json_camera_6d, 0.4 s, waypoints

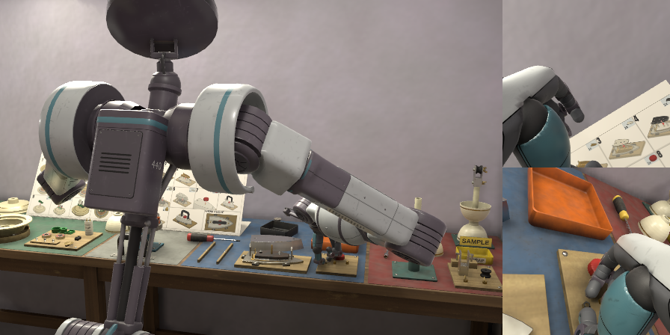R 253 322 1776, 0 98 19, 74 -13 66, 6, tips 24 39 133, 27 77 136, 9 54 93. L -215 -75 2068, 8 84 53, -24 53 -81, 39, tips 22 -17 145, 22 -99 147, 9 -54 92. Base. Camera 677, 0 -98 -20
{"right": {"position": [0.253, 0.322, 1.776], "rotation": [-0.672, -0.146, 0.726, 0.740, -0.127, 0.660], "gripper": 0.006, "thumb": [0.024, 0.039, 0.133], "index": [0.027, 0.077, 0.136], "middle": [0.009, 0.054, 0.093]}, "left": {"position": [-0.215, -0.075, 2.068], "rotation": [0.968, 0.057, -0.243, -0.236, 0.533, -0.813], "gripper": 0.039, "thumb": [0.022, -0.017, 0.145], "index": [0.022, -0.099, 0.147], "middle": [0.009, -0.054, 0.092]}, "base": [0.000, 0.000, 0.000]}

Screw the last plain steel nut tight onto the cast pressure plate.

{"right": {"position": [0.253, 0.326, 1.777], "rotation": [-0.667, -0.144, 0.731, 0.745, -0.128, 0.654], "gripper": 0.003, "thumb": [0.024, 0.043, 0.133], "index": [0.026, 0.074, 0.136], "middle": [0.009, 0.054, 0.093]}, "left": {"position": [-0.215, -0.075, 2.068], "rotation": [0.968, 0.057, -0.244, -0.236, 0.533, -0.813], "gripper": 0.039, "thumb": [0.022, -0.018, 0.146], "index": [0.022, -0.098, 0.147], "middle": [0.009, -0.054, 0.092]}, "base": [0.000, 0.000, 0.000]}
